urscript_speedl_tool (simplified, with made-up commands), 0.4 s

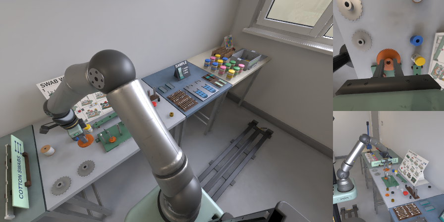R -416 582 354, 0 100 1, -63 -1 78, 24. Base. Camera 675, 0 73 68, 100 0 0

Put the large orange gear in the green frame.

speedl(in_tool([-0.160, -0.039, -0.131, 0.00, 0.00, 0.00]), a=5)
rq_move(221)
set_base([0.000, 0.000, 0.000])
